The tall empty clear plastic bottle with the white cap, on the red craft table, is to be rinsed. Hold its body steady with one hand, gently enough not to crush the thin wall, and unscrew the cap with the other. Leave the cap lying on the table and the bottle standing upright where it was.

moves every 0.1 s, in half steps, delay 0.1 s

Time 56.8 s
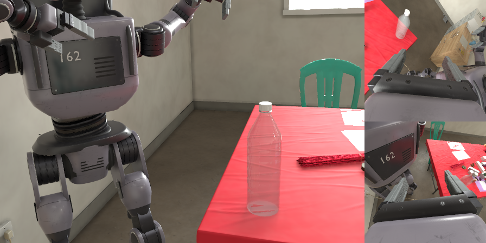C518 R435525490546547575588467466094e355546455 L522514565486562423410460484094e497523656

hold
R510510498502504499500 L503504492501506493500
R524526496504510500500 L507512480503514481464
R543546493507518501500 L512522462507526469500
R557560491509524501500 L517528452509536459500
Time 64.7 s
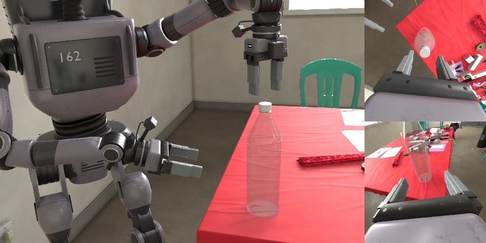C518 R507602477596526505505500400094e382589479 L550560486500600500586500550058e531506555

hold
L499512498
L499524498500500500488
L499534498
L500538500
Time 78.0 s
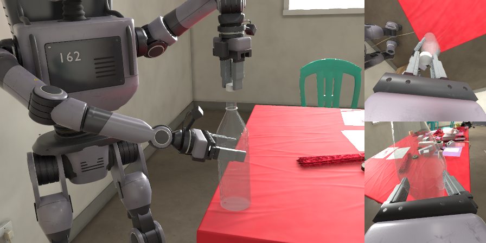C518 R535601494595526514515500401085e415562483 L533562505500600500558500418031e534499576

L524536574500538500500
L528544577500538500500
L529550581502538499500
L532556582502538499500e518578584
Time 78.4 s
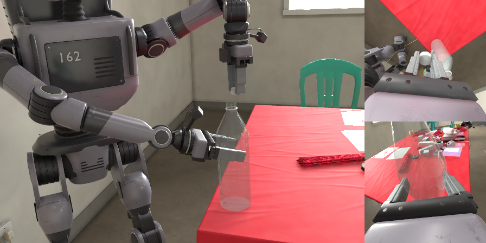C518 R535601494595526514515500401085e415562483 L538569521500600499532499405031e540507593

L531560580500538500500
L530566576500536500500
L531570574502536499500
L529574570502534499500
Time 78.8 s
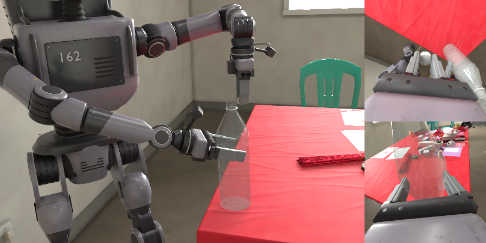C518 R535601494595526514515500401085e415562483 L545583539500600499504499400031e542526611

L528578566502534499500
L528582562499534498500e462598550
L526586558499534498500
L524590553502534499500
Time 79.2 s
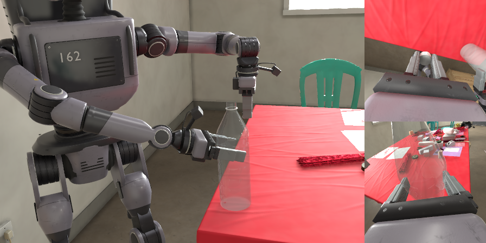C518 R535601494595526514515500401085e415562483 L550600554500600499478499403031e536550624

L521594545502532499500
L517590536500524500500
L514586529499514498500
L510576520
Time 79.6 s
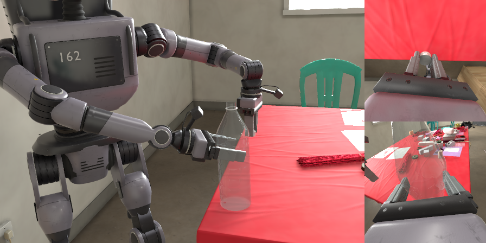C518 R535601494595526514515500401085e415562483 L555621565499600500456500410031e529560631

L508568514
L506558508500500500500
L502550504
L501538502
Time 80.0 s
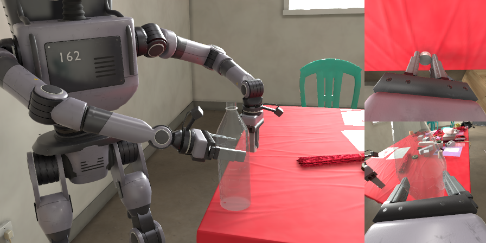C518 R535601494595526514515500401085e415562483 L556636568500600500454500411031e527563631

L502528499
L502514499
L500504500
hold
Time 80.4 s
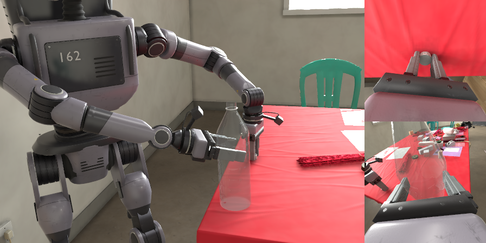C518 R535601494595526514515500401085e415562483 L557642568500600500454500411031e528564630

hold
L498506501
L500510500
hold
hold
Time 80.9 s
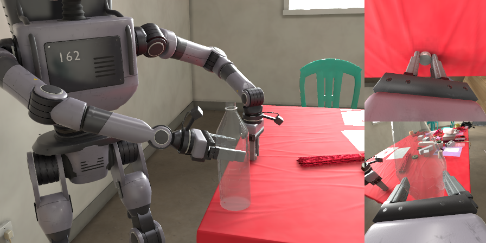C518 R535601494595526514515500401085e415562483 L557642568500600501454501411031e528564630

L498506501498500501510
L498502501498500501515
L498500501
hold
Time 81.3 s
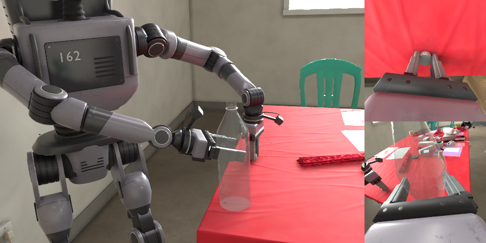C518 R535601494595526514515500401085e415562483 L556642569500600500454500411036e528564630

L502500499
L502496499
L499478498
L498456496499500498500
